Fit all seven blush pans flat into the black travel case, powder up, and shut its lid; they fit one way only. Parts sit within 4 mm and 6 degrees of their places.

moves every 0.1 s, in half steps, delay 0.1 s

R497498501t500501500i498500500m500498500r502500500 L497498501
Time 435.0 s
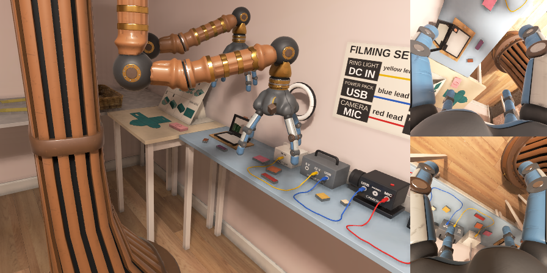C521 R556593471500600500455500590195t500390679i609500679m500609679r391500679e454538458 L538570602500600500545500411196t500610679i610500679m500390679r390500679e442532579

Rt500505501i492500502m500492502r508500502
Rt500525508i484500505m500484505r516500505
Rt500525507i484500504m500484504r516500504
Rt500526506i483500504m500483504r517500504
Rt500530502i483500503m500483503r517500503
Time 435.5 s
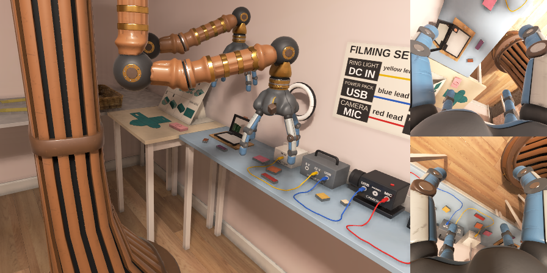C521 R557592471500600500455500590167t500410685i597500683m500597683r403500683e454538458 L538570602500600500545500411196t500610679i610500679m500390679r390500679e442532579

Rt500533498i483500502m500483502r517500502
Rt500533495i483500501m500483501r517500501
Rt500532492i483500501m500483501r517500501
Rt500531489i483500500m500483500r517500500
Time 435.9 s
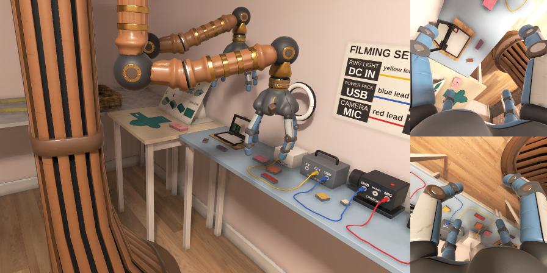C521 R557592471500600500455500590110t500447685i577500685m500577685r423500685e454538458 L538570602500600500545500411196t500610679i610500679m500390679r390500679e442532579

Rt500529486i483500499m500483499r517500499
Rt500525487i484500499m500484499r516500499
Rt500520490i484500498m500484498r516500498
Rt500517492i485500498m500484497r515500498
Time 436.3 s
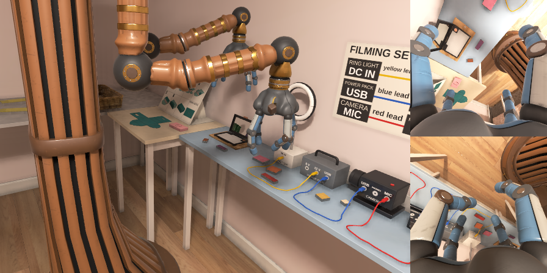C521 R557592471500600500455500590053t500484670i557500685m500557685r443500685e454538458 L538570602500600500545500411196t500610679i610500679m500390679r390500679e442532579

Rt500516491i485500497m500484496r515500497
Rt500516489i487500497m500484495r513500497
R496498501t500517484i488500497m500485495r512500497
Rt500517481i489500497m500485494r511500497
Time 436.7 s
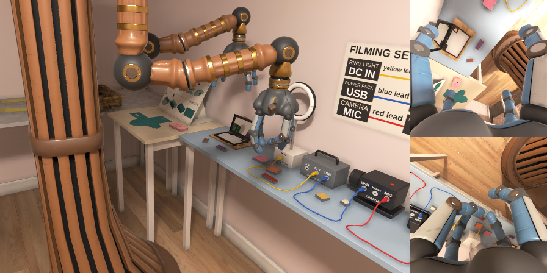C521 R557592471500600500455500590013t500506659i540500682m500538681r460500682e454538458 L538570602500600500545500411196t500610679i610500679m500390679r390500679e442532579

Rt500516482i489500498m500485494r511500498
Rt500515481i491500498m500486493r509500498
Rt500512483m500486493
Rt500507487m500487492
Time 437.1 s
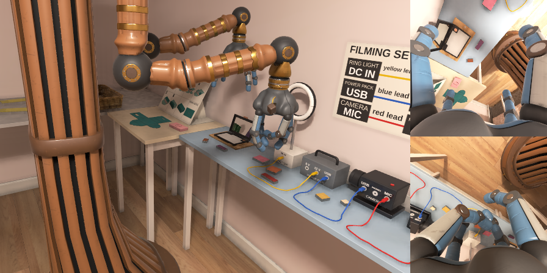C521 R556592471500600500455500590000t500526637i527500679m500521674r473500679e454538458 L538570602500600500545500411196t500610679i610500679m500390679r390500679e442532579

Rt500503492i499500500m500487492r501500500
Rt500501494m500487491e501500511
Rm500488490
R496496499m500488490e502500513
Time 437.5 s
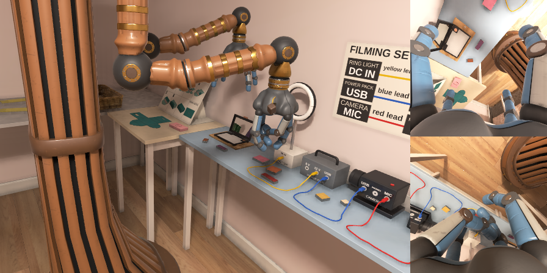C521 R556592471500600500455500589000t500533623i525500679m500507665r475500679e454538459 L538570602500600500545500411196t500610679i610500679m500390679r390500679e442532579

Rt500501499m500489490e501502515
R498498499t500501501m500489490
Rm500489489e505500510
hold
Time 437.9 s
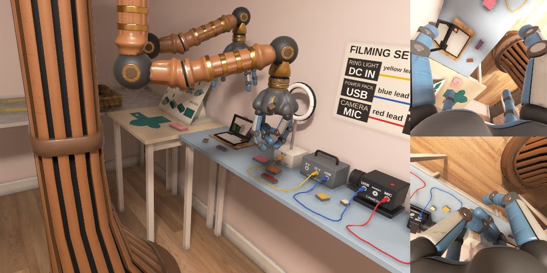C521 R556592471500600500455500590000t500533620i525500679m500500658r475500679e454539461 L538570602500600500545500411196t500610679i610500679m500390679r390500679e442532579

Rt500501502e503500511
hold
Rt500501500e502500513
hold
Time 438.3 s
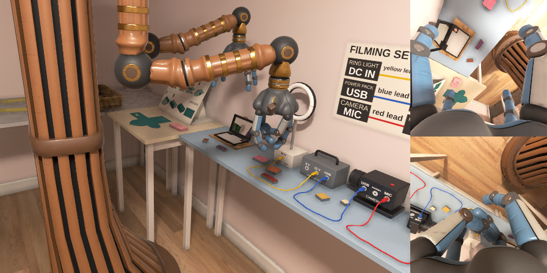C521 R556592471500600500456500590000t500533620i525500679m500498655r475500679e453538463 L538570602500600500545500411196t500610679i610500679m500390679r390500679e442532579

Re503500511
hold
Rt500501501m500491493e503500511
Rt500501502
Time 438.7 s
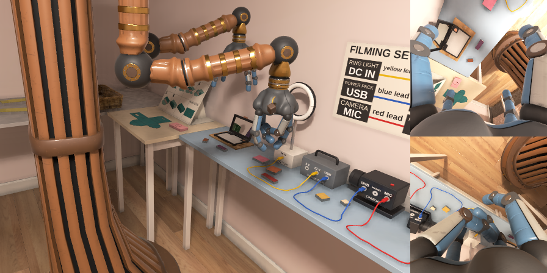C521 R556592471500600500456500590000t500533619i525500679m500497654r475500679e453538466 L538570602500600500545500411196t500610679i610500679m500390679r390500679e442532579

Re503500511
hold
Re504500514
Rt500501500
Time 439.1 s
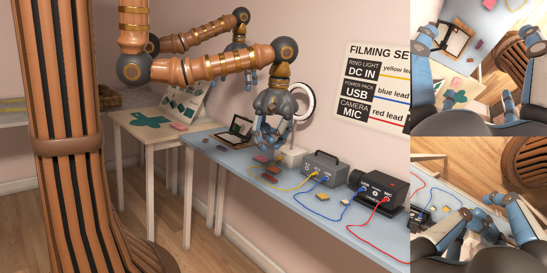C521 R556592471500600500456500590000t500533619i525500679m500496654r475500679e453538468 L538570602500600500545500411196t500610679i610500679m500390679r390500679e442532579

Re503500511
hold
Re504498514
Rt500502502m500492493
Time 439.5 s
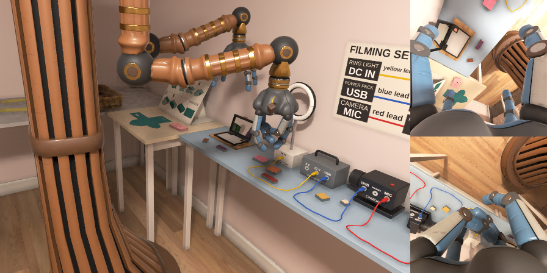C521 R556592471500600500456500590000t500532619i525500679m500496653r475500679e453538471 L538570602500600500545500411196t500610679i610500679m500390679r390500679e442532579

Re504500514
Rt500502503
Re503498516
hold
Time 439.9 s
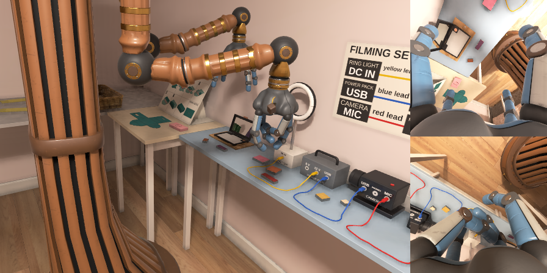C521 R556592471500600500456500590000t500533618i525500679m500496653r475500679e453538474 L538570602500600500545500411196t500610679i610500679m500390679r390500679e442532579

Rt500501501m500492494e502498518
Re503498522 L496500499
hold
Re502498518
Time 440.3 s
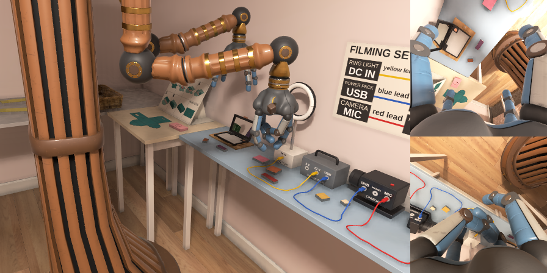C521 R556592471500600500455500590000t500533619i525500679m500496653r475500679e453537478 L538570602500600500545500411196t500610679i610500679m500390679r390500679e442532579

Rt500501502e504498525
Rt500501503e505496523
R499496504 L492498504
R500494506502500501500 L487496506
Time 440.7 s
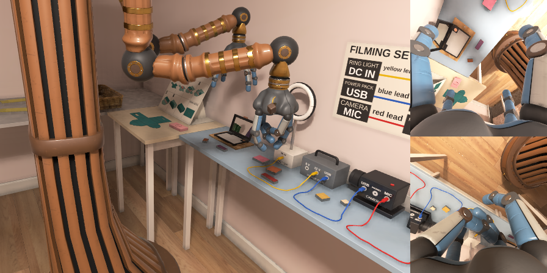C521 R556592471500600500455500590000t500533618i525500679m500496653r475500679e454537483 L538570602500600500545500410196t500610679i610500679m500390679r390500679e442532579

R500494506504500501500 L485496508
R500494506t500501501 L487494508e499502491
R502494507503500503500 L487494508e504500476
R502494507 L485496506e504500468
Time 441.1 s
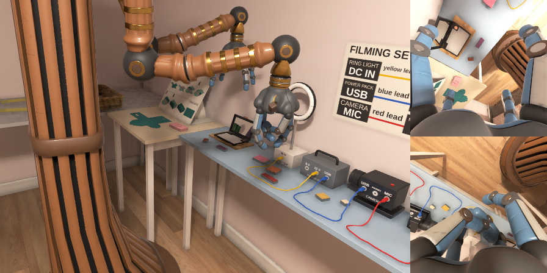C521 R557591473499600502455498590000t500533619i525500679m500496653r475500679e455537482 L536569604500600500545500411196t500610679i610500679m500390679r390500679e440533578

R502494507503500503500m500492493 L485496508e505500466
R501494509504500501500t500501502 L486494510e510498463
R499494508504500501500t500501503m500492493 L485496508e511496461
R501492511505500504500 L480498508e510496459
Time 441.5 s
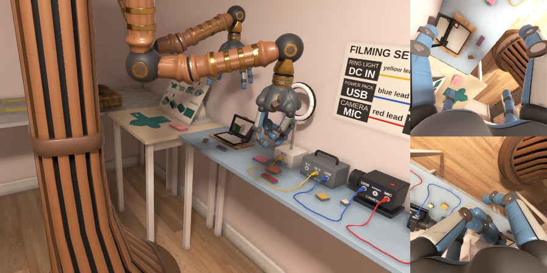C521 R558590475497600504456495589000t500533618i525500679m500495653r475500679e457537480 L533568606500600500545500410196t500610679i610500679m500390679r390500679e441533571

R503488516507500504500t500501504m500492494 L475496513e508496456
R506486521507500504500 L472494516e510494457
R506486521509500505500t500501501 L472494516e509494461
R506486521509500505500 L472494516e509494467
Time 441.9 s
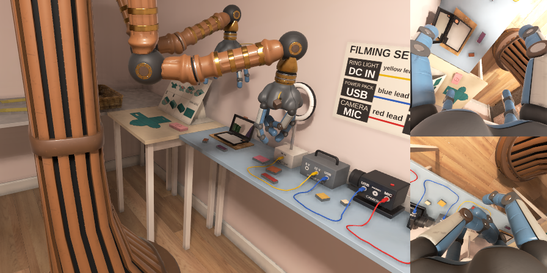C521 R559588478494599508456490589000t500533619i525500679m500496653r475500679e461538476 L528568609500600500545500410196t500610679i610500679m500390679r390500679e442532562

R505486523508500507500 L471494518e508494471
R507486523508498507500 L469494517e509494473
R509480535514498509500t500501502 L461492523e511492468
R513472549520498511500t500501503m500492493e560494415 L450490530e512490464
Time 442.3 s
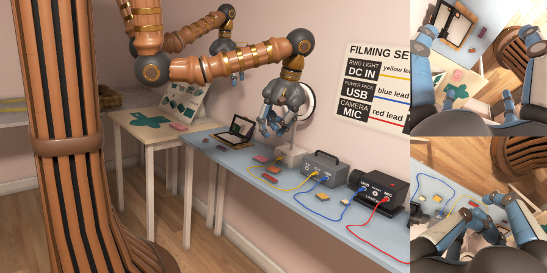C521 R561585484489598513456483588000t500533618i525500679m500495653r475500679e467538468 L523567612500600500545500410196t500610679i610500679m500390679r390500679e442532556

R513470555521498513500t500501504e571486401 L442488533e514488465
R513468563524498516500e579480408 L432488540e516486465
R515462581530496518500t500501504e586474432 L418486549e521484469
R515458594523496512500t500501502e583472454 L412484555e527484475
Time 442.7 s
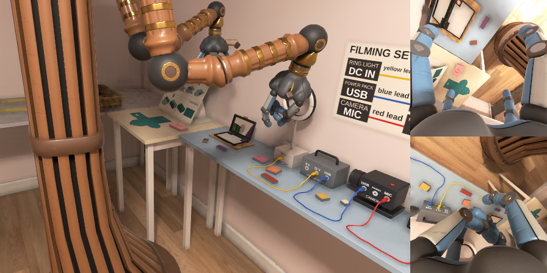C521 R564579496479594526457467584000t500533618i525500679m500495653r475500679e481536450 L510564620501600500544500410196t500610679i610500679m500390679r390500679e443530548

R512460601515496505500t500501501e573476478 L412484555e533484484
R505464605508496501500e563480500 L411484557e535484495
R502466606505498497500t500501502e557480513 L411482557e537484504
R498470607505498497500 L411482557e548478508
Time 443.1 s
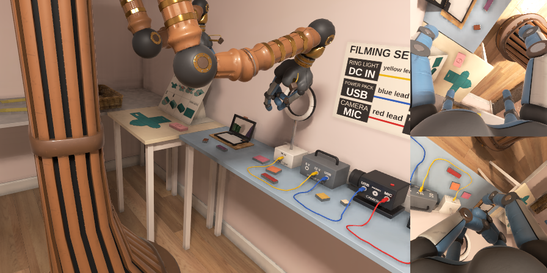C521 R567571517472590535456456579000t500533618i525500679m500495652r475500679e497530444 L492561631501600500544499410196t500610679i610500679m500390679r390500679e449526544

R492474607505496497500t500501504m500492494 L412482555e563472513
R488478606505496497500 L412482555e571468522
R483480606505498497500t500501504 L412482555e575464534
R479484607505498497500 L412482555e575460546
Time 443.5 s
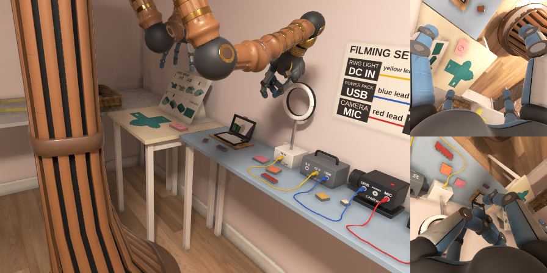C521 R566566540472589535454456577000t500533618i525500679m500495653r475500679e509526449 L473558643501600499544499410196t500610679i610500679m500390679r390500679e461521546

R471488606504496495500t500501502 L411482557e575458561
R465492604504496495500t500501501 L409482556e573456573
R459494602 L409482558e569452584
R452496600505498497500t500501502 L411482557e565446596
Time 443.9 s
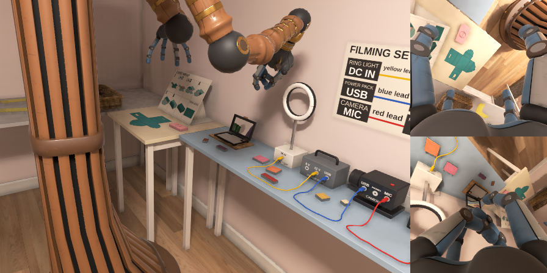C521 R561564563472590535450456575000t500533618i525500679m500495653r475500679e517522458 L454554655501600499544499410196t500610679i610500679m500390679r390500679e477512559

R447498596505496497500t500501503 L413482557e558442604
R442498590503496497500 L420482551e548444603
R435496586503496497500t500501504 L431484542e537446592
R425498580 L457488528e521464558
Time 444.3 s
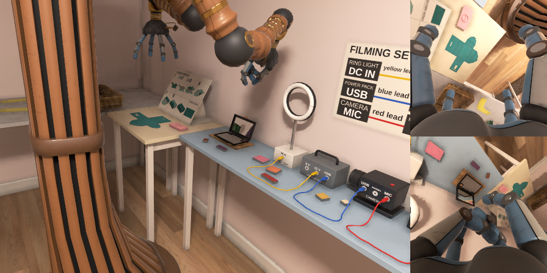C521 R551563584472590535448456573000t500533618i525500679m500495653r475500679e521520469 L437551667501600499544499410196t500610679i610500679m500390679r390500679e490500581

R421496573504498499500 L482492511e508484520
R422498556t500501502
R432498540t500501501
R454498523
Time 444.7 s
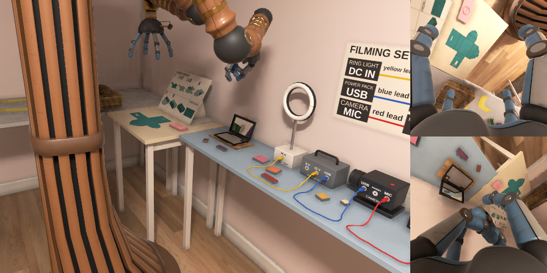C521 R535563601472589535446455571000t500533618i525500679m500495653r475500679e520520478 L431550670500600499544499410196t500610679i610500679m500390679r390500679e492496589

Rt500501502
Rt500501503m500492493
R499498497t500501504
hold
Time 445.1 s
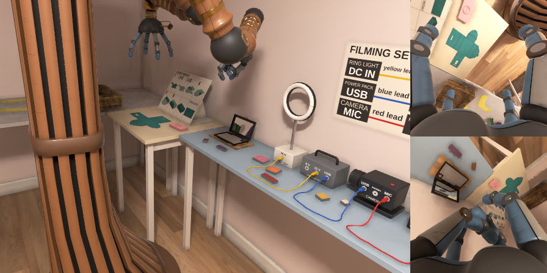C521 R529563604472589536446455571000t500533618i525500679m500495653r475500679e518520480 L431550670500600500545500410196t500610679i610500679m500390679r390500679e492496588

Rt500501504
R497498495 L497496497
R500498494t500501502
Rt500501501 L497496497
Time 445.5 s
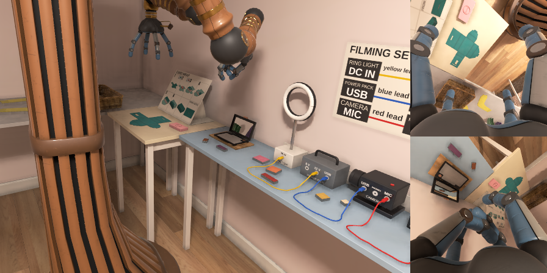C521 R529563604472589536446454571000t500533618i525500679m500495653r475500679e518520480 L431550670500600500545500411196t500610679i610500679m500390679r390500679e492496588

hold
Rt500501502
Rt500501503m500492493
R497500497t500501504 L499500496
R497504497 L499504496
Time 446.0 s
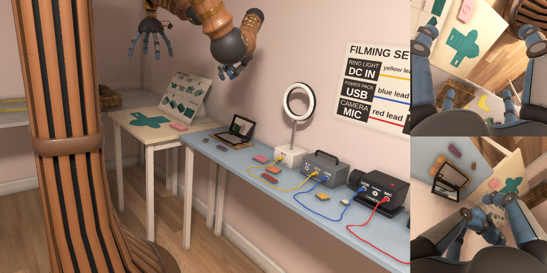C521 R529563604472589536446454571000t500533617i525500679m500494652r475500679e518520480 L431549670500600500545500411196t500610679i610500679m500390679r390500679e492496589

R499512497e506510502 L499512497e501512498
R499520497e506520502 L499520497e502524501
R499528497t500501502e505528504 L499526497e502530501
R499534497t500501501e503534503 L499532497e501534498
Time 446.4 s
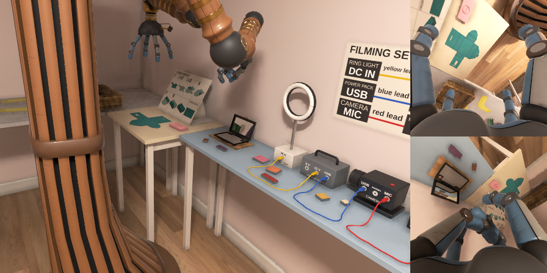C521 R529567604472589536446454571000t500533618i525500679m500494652r475500679e518523480 L431553670500600500545500411196t500610679i610500679m500390679r390500679e492498588

R499542497e501538503 L499542497e501540498
R499548496t500501502e501540503 L499548497e499542496
R499546496t500501503e501540503 L499548497e499542496
R499540497t500501504e503538503 L499542497e501540498
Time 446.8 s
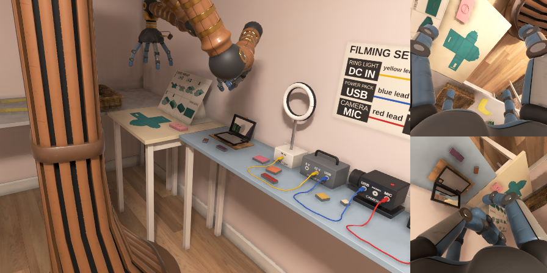C521 R529577604472589536446454571000t500533617i525500679m500494652r475500679e518532480 L431563670500600500545500410196t500610679i610500679m500390679r390500679e492507588

R499540497e503538503 L499540497e501540498
R499538497e503538503 L499536497e501538498
R499538497e504538501 L497536495e501538498
R499538497t500501502e506538502 L497538497e501538498
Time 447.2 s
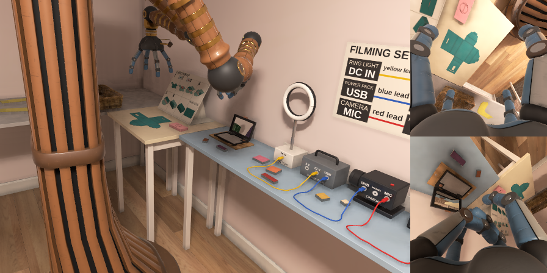C521 R529586604472589536446454571000t500533618i525500679m500494652r475500679e518541480 L431572670500600500545500410196t500610679i610500679m500390679r390500679e492516588

R499538496e506538502 L499538497e502540501
R499538496e503540503 L499538497e501540498
R499538497e503538503 L499538497e501540498
R498540499t500501503e503538503 L499540497e501540498
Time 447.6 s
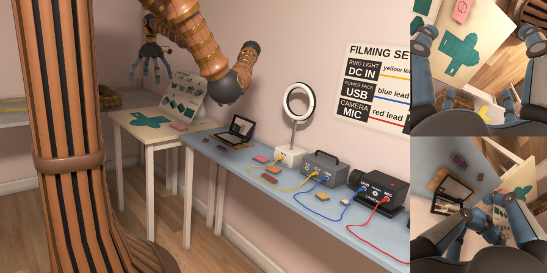C521 R529595603472589536446454571000t500533617i525500679m500494652r475500679e518550480 L431582670500600500545500411196t500610679i610500679m500390679r390500679e492525588

R499540497t500501504e503538503 L499538497e503540499
R499540497e504540501 L499540497e501540498
R499538497e504538501 L499538497e501540498
R499538497e503538503 L499538497e501538498
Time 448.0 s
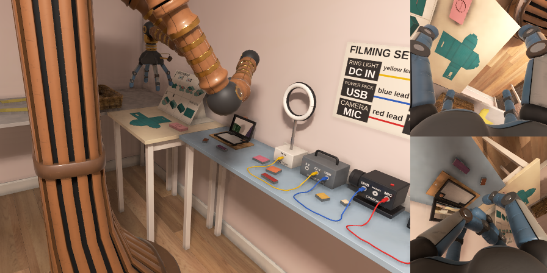C521 R529605604472589536446454571000t500533617i525500679m500494652r475500679e518559480 L431591670500600500545500411196t500610679i610500679m500390679r390500679e492534588

R499540497t500501502e503538503 L499538497e501538498
R499538497e504538501 L499538497e501540498
R499538497e504538501 L499538497e501540498
R499538496e503538503 L499538497e503538499
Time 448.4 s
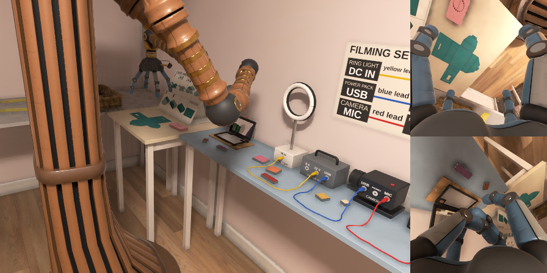C521 R529613604472589536446454571000t500533617i525500679m500494652r475500679e518568480 L431600670500600500545500411196t500610679i610500679m500390679r390500679e492543588

R499538497t500501503e503538503 L499538497e503538499
R499538497t500501504e503538503 L499538497e501540498
R499538497t500501505e503538503 L499538497e501540498
R499540497e503538503 L499538497e501540498
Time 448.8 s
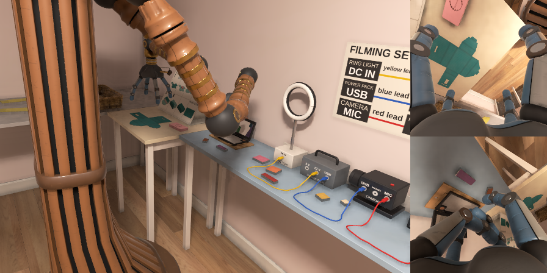C521 R529621604472589536446454571000t500533617i525500679m500494652r475500679e518577480 L431607670500600500545500411196t500610679i610500679m500390679r390500679e492552588

R499540497e503538503 L499538497e501540498
R499538497t500500502e503538503 L499538497e503538499
R499536497e503538503 L499538497e503538499
R499536497e503538503 L499536497e501540498
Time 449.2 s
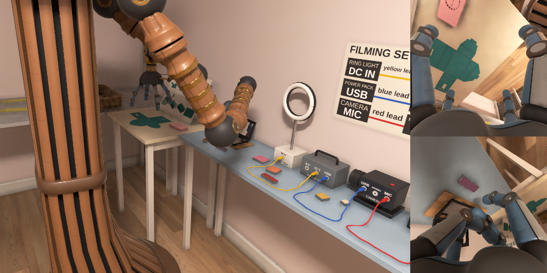C521 R529631604472589536446454571000t500533617i525500679m500494652r475500679e518586480 L431617670500600500545500411196t500610679i610500679m500390679r390500679e492561588

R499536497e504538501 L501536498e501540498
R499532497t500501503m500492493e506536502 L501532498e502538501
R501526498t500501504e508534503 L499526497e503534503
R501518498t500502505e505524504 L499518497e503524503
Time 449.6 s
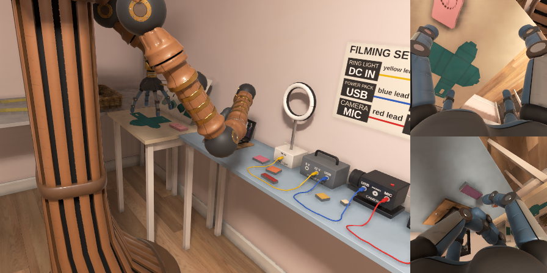C521 R529639603472589536446454571000t500533617i525500679m500493651r475500679e518594480 L431625670500600500545500411196t500610679i610500679m500390679r390500679e492570588

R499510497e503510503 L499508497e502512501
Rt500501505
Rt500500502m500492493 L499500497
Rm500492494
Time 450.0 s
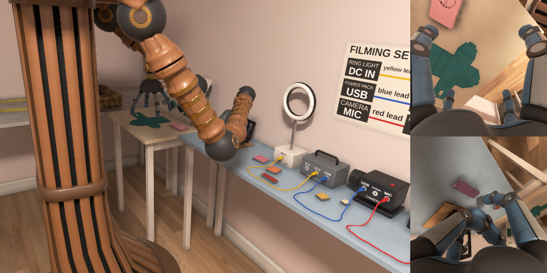C521 R529641603472589536446454571000t500534618i525500679m500494652r475500679e519598480 L431627670500600500545500411196t500610679i610500679m500390679r390500679e492573588

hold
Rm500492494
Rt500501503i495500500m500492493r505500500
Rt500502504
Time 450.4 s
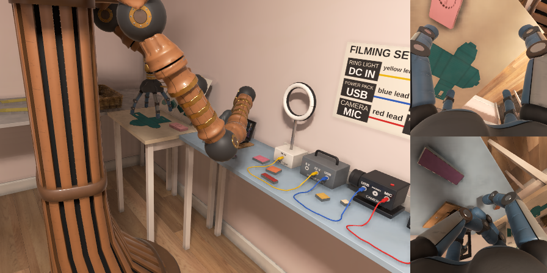C521 R529641603472589536446454571000t500533617i525500679m500493652r475500679e518598480 L431627670500600500545500411196t500610679i610500679m500390679r390500679e492573588

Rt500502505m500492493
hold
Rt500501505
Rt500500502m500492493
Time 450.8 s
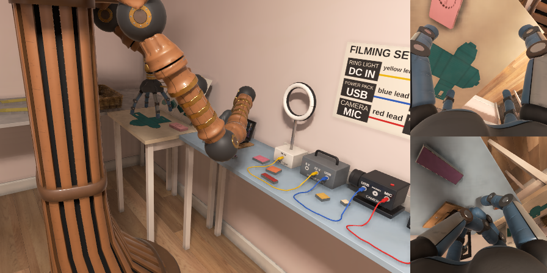C521 R529641603472589536446454571000t500533617i520500679m500494652r480500679e518598480 L431627670500600500545500411196t500610679i610500679m500390679r390500679e492573588

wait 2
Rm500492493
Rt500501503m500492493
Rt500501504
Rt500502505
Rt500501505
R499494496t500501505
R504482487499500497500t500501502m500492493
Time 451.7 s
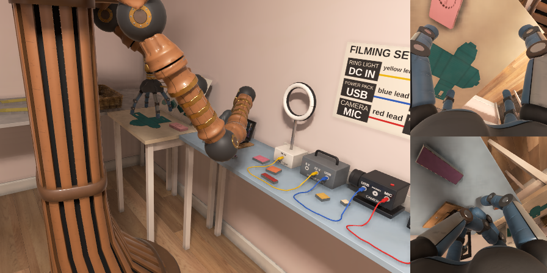C521 R529641603472589536446454571000t500533617i520500679m500494652r480500679e518598480 L431627670500600500545500411196t500610679i610500679m500390679r390500679e492573588

R511478474497500497500t500500502
R522484455493502496500
R528490442492502493500t500501503
R529496438492502493500m500492493
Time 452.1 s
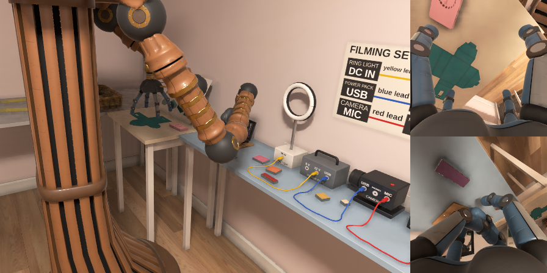C521 R533638596476591534446459573000t500533617i520500679m500493651r480500679e519598477 L431627670500600500545500411196t500610679i610500679m500390679r390500679e492573588

R527504444491500495500t500501504
R522512454491500495500t500501505
R515516469493500496500
R506520483
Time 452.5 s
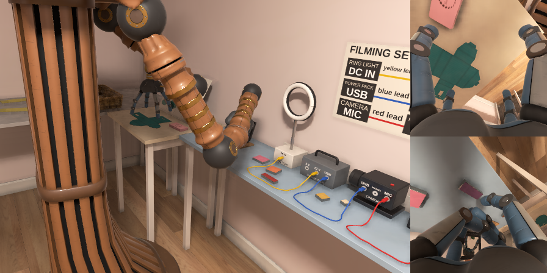C521 R538639585480594529445465575000t500533617i520500679m500493651r480500679e517600471 L431627670500600500545500411196t500610679i610500679m500390679r390500679e492573588

R503518491t500501502
hold
hold
Rt500501503
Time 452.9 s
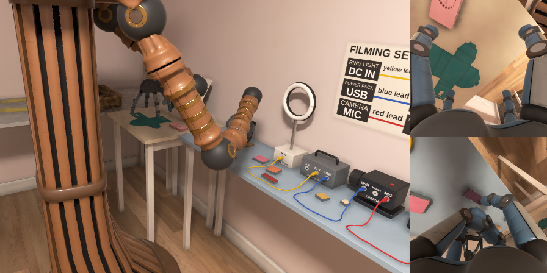C521 R539642584480594528444466576000t500533617i520500679m500493651r480500679e516601470 L431627670500600500545500411196t500610679i610500679m500390679r390500679e492573588

hold
R499502497t500501502m500496497
R499512497t500501503
R501518498t500501504
R501516498m500496497
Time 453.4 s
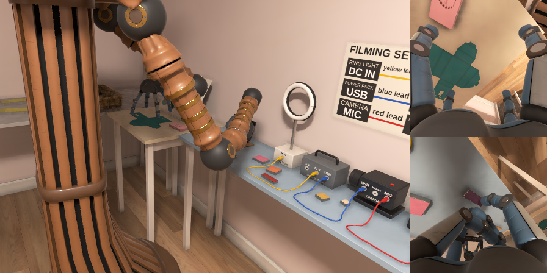C521 R539644584480594528444466576000t500533617i520500679m500494652r480500679e515601470 L431627670500600500545500411196t500610679i610500679m500390679r390500679e492573588

R499512497t500500501m500496497
R498510499t500499500m500496497
R498506499
R499502497t500500501
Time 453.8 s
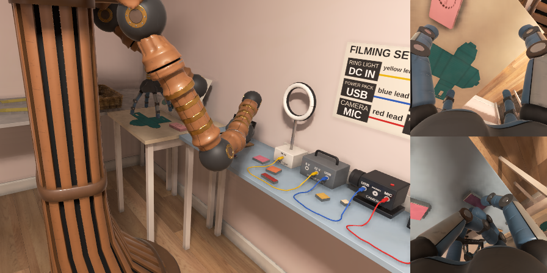C521 R539647584480594528444466576000t500533617i520500679m500494652r480500679e514602470 L431627670500600500545500411196t500610679i610500679m500390679r390500679e492573588

Rm500496497
Rt500501502m500496497
Rt500501503
Rt500501504i497500500r503500500
Rt500501505
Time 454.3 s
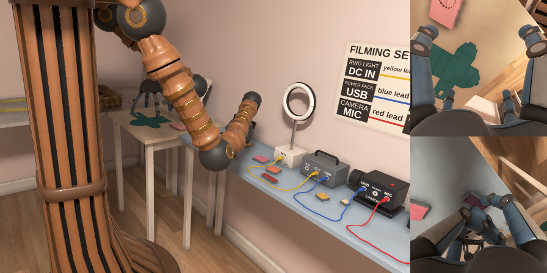C521 R539647584480594528444466576000t500533616i520500679m500494652r480500679e514602470 L431627670500600500545500411196t500610679i610500679m500390679r390500679e492573588

hold
Rt500500501i497500500m500496497r503500500
Rt500499500i497500500r503500500
Rm500496496
Rt500500501i497500500r503500500
